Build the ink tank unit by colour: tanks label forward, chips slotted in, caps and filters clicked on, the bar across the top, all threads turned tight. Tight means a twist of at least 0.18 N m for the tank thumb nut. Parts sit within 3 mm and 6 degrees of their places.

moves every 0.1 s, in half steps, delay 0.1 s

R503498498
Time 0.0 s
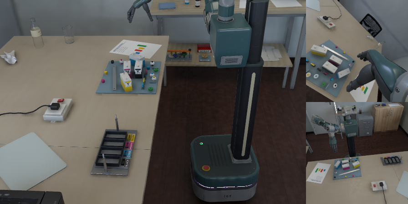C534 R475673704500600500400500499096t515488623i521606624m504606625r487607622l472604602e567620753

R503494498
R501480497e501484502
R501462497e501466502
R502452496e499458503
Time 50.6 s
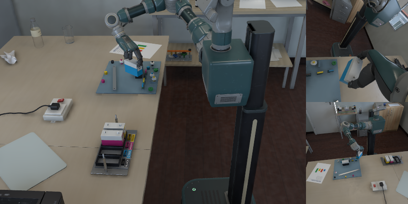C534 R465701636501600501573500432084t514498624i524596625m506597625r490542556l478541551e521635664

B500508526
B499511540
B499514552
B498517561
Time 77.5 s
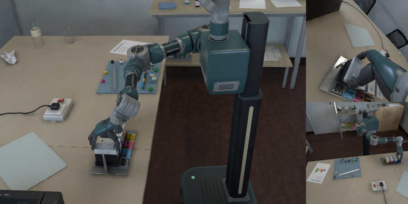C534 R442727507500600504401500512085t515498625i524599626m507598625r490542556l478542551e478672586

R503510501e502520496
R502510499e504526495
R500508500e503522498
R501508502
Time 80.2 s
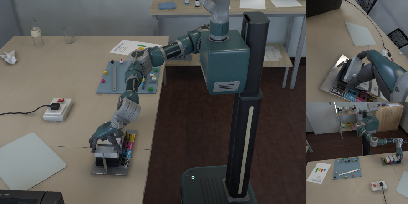C534 R442731507500600504401500512093t515495625i524603625m507602626r490543556l478542551e478677586

R502484499i500498501
R502470499t500497500i500498501m500502500r500498503l500499501
R502464499t500497499i500499500r500498506l501498505
R501468502t500497499i500501500r500499505l501499504
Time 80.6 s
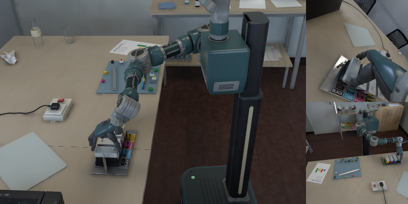C534 R442727507500600504401500512094t515493625i524602626m507603626r490541557l478541551e478676586

R501480502t500498499i500502499r500500503l501499506
Rr500500502
Rt500499500r500500502l500499504
Rt500499500i500504499r500500502l500500502
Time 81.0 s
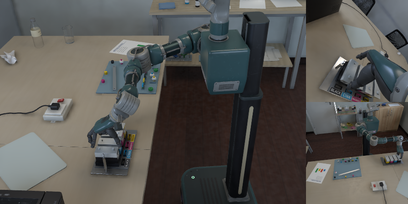C534 R442724507500600504401500512096t515491624i524599626m507604626r490541563l479539558e478674586

Rr500500502
Rr500500502
Rr500500502
R503500501
hold
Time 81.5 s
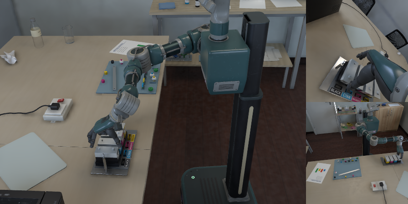C534 R442724507500600504401500512096t515490624i524603625m507604626r490541566l478539559e478674586

hold
R501500502
hold
Rm499499500
Rt500499500i497501500m499483498
Ri494502499m498456485
Rt500498500i493502499m500446461
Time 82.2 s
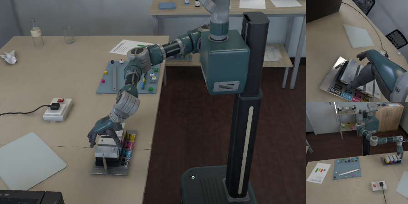C534 R442724507500600504401500512088t515489624i521603625m505582622r490541566l478539559e478674586

Rm501462455
Ri497501499m502485467
hold
Rm500499495
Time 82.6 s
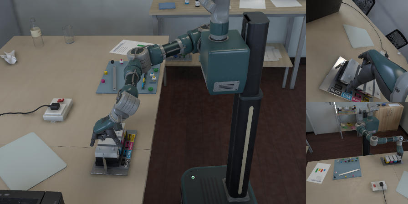C534 R442724507500600504401500512071t515488623i516604624m506544577r490541566l478539559e478674586

hold
hold
hold
R501480511502498499500t500507501i500497500
R500464528502494499500t500513501i500491500
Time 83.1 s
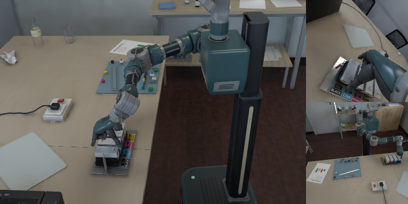C534 R442724507500600504401500512069t515488623i515601625m506544575r490541566l478539559e478674586

R494466566507482500500t500514502i500491500
R491480604513470499500i500493499e471480611
R492492627516466500500t500507499i500492499e476482631
R495498629516464500500t500508499i500489499e487484639
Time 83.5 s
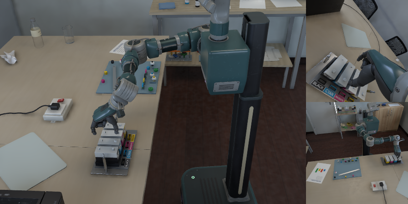C534 R440718527499599512400500493047t515504625i515588625m506544575r490541566l478539559e472669607

R500500629515462503500t500509499i500488500e498484634
R504502629516462504500t500510500i500487500e511488636
R509500629516464504500t500511500i500495500e523484637
R515502627516464504500t500510500i500495500
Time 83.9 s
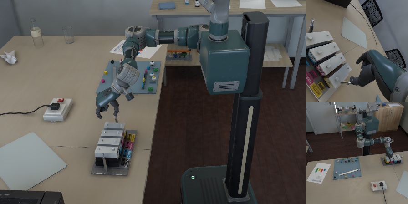C534 R440718555491597522406499466027t515516624i515574625m506544574r490541566l478539559e474666636

R520502627517462506500t500501500i500496500
R521498626516462507500t501508499i501486498m500500498r500500498l501500498
R526500626514462508500t500502500i500499500m500500499r500499500l501500500e580488632
R530502626512462509500t501509499i501493499r500500499e600490634
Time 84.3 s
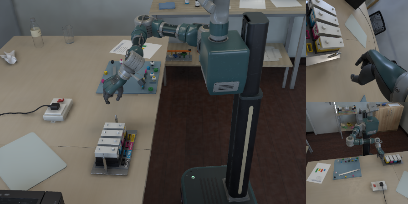C534 R443718579481594528417499445016t515523624i516565624m506544573r490541565l479539558e483665658

R536502624513462511500t499499500i499506501m500500501r500500501l500500501e617494629
R541502624511464512500e635500619
R543500623511464515500e655500607
R547502623511462515500
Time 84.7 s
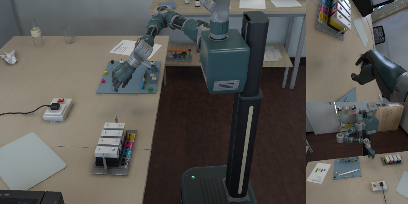C534 R450718606465589529435499424018t515524624i515570625m506543574r490540566l479539559e507663685

R550500619510464513500
R551500614508466514500
R547504602507468512500e667512522
R544510590507472512500e644514506
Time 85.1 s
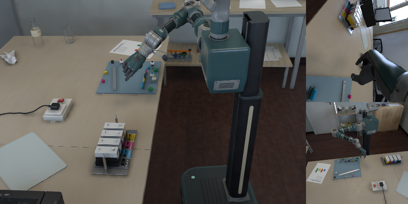C534 R462719633448583522460499408019t515523624i515571625m506544574r490540566l479539559e553665701

R539512581505474513500
R542518577504476511500
R543524575503478510500e594508483
R541530571503478510500e579522480
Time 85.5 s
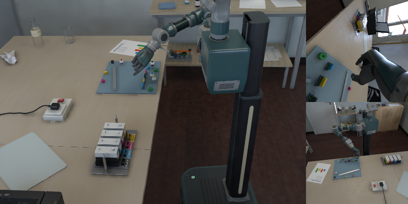C534 R469722648440578515475499403019t515523624i515571625m506544574r490540566l479539559e571665699

R536548560503480510500e556530482
R532566548502482508500e538534485
R521564529
R509548511501496502500
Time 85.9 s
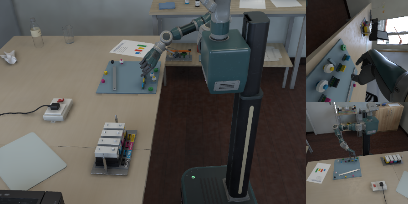C534 R476733660434574507488499401019t515523624i515571625m506544574r490540566l479539559e585671696

R502526499503498501500
R499508498
hold
hold
R501500497
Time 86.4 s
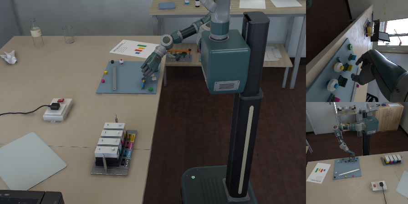C534 R477738661433574507489500401019t515523624i515571625m506544574r490540566l479539559e584673696

hold
R502504496
R502510496502498499500
R502516496
R501518497502498499500
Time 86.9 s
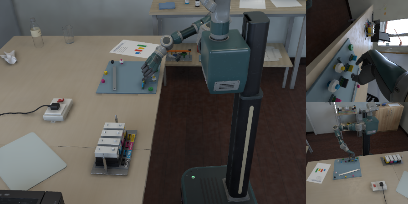C534 R477740661433574507490500401019t515523624i515571625m506544574r490540566l479539559e584673696

R502518499t500505500i500495500
R501512497
Ri500495500
Rt500503500i500495500
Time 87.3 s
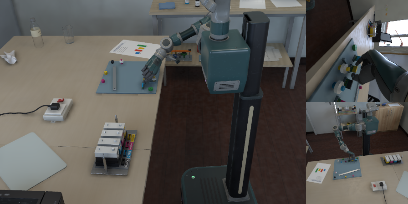C534 R477743661434574507490501400013t515527624i515567625m506543574r490540566l479539559e582673696

Rt500503500i500495500
Rt500500501i500497500
R499488498t501503499i501496498
R497466495t501508498i501492497m500500497r500500498l500500498
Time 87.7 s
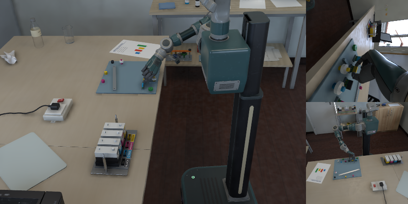C534 R477743660434574507490501400011t515527625i515564626m506543574r490540566l479539559e583673696

R487450473t501512497i501490497r500500497
R471446436t501511497m500500497l501500497
R455456406t501511497i502490497m500500497r500500497
R451472390m500500497r500500497l501501498
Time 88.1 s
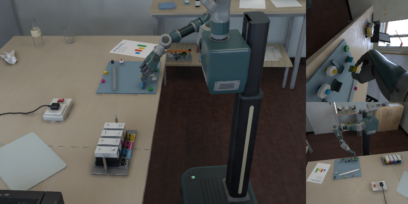C534 R474734655434574507490501400009t515529624i515563625m506544571r490540563l479539557e579669698

R455482385m500500497l500500498
R461482384m500500497r500500497l500500498
R467480385
R471478381500500500500m500500497r500501497l500501498
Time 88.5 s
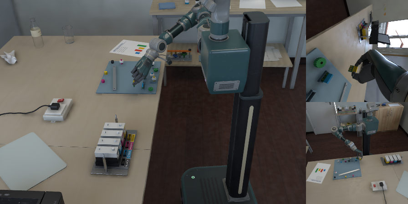C534 R464730632434575508490502400009t515529624i516563625m506544567r490540560l479540554e557666701

R475478376e368496479
R480480373e363498461
R487478372m500501498r500501499l500501498e367502452
R493478371
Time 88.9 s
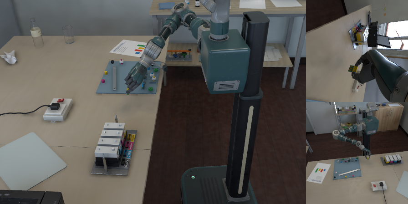C534 R458725606433574508490502401009t515529624i516563625m506544565r490541557l479540552e528665696

R499476369
R505478371r499501499
R512480371e389508398
R517484373e399506387
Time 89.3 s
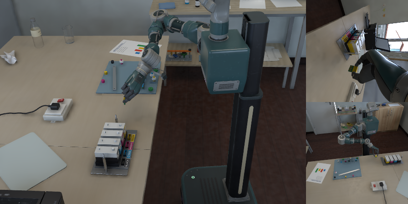C534 R457720576433574508489501401010t515529624i516563625m506545563r490542556l478541551e495669673

R522488373e411510376
R526498379e428518378
R527514397e449526391
R519536436
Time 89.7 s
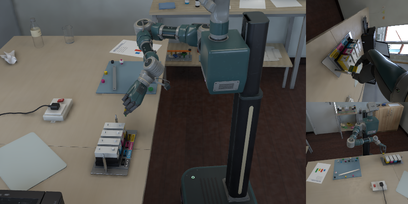C534 R460718553433574508489501401010t515529624i516563625m506545563r490542556l478541551e481670653

R509554472
R503564494
R503564498
R503556498
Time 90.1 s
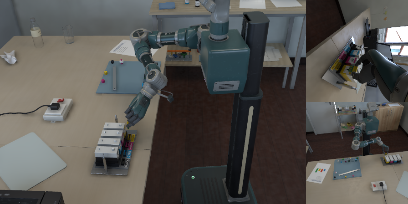C534 R462730544433574508489501401010t515529624i516563625m506545563r490542556l478541551e479682644

R502540496e504522500
R502520499
R502506499
hold
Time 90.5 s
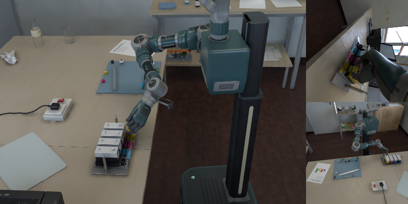C534 R462737544433574508489501401010t515529624i516563625m506545563r490542556l478541551e479685644

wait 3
R501500497
hold
R501498497
hold
hold
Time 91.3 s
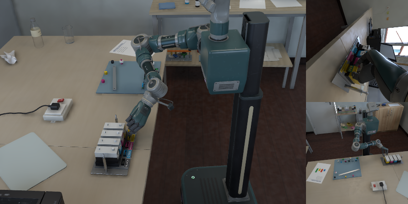C534 R462737544433574508489501401010t515529624i516563625m506545563r490542556l478541551e479685643

hold
R502504499501502502500
R502508499500506504500
R502510499500506507500
R501506497
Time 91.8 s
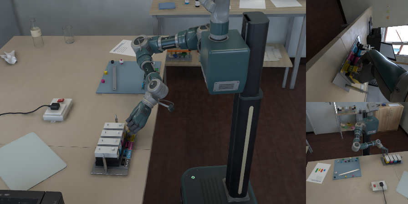C534 R462738544432573509487500401010t515529624i516563625m506545563r490542556l478541551e479686643

R502508499
R502510499
R502512499
R501510497
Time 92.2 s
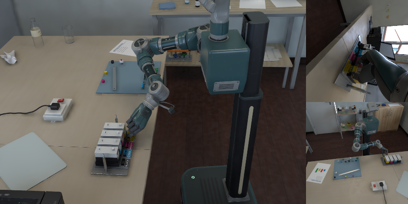C534 R462740544431572510486500401010t515529624i516563625m506545563r490542556l478541551e480688642

R501510497
R502510499
hold
hold
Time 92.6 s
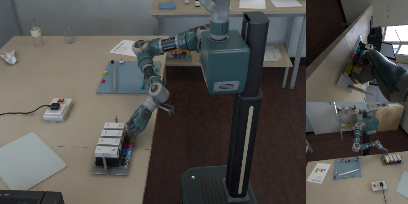C534 R462742544431571510486500401010t515529624i516563625m506545563r490542556l478541551e480690642

Ri501491498
Rt501505499i500495499
R502502499t500499500i501500500
Ri500501500
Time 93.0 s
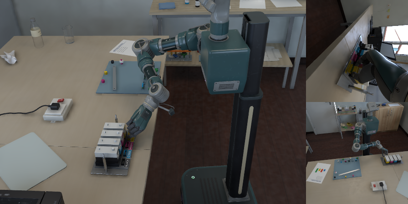C534 R462742544431572510486500401010t515529624i515564625m507545563r490542556l478541551e480690642

Rt500498500i500501500
Rt500498500i500502500
Rt500497500i500503500
Rm500500501
Rt501498500i500503500m500499505r500498503l501498503
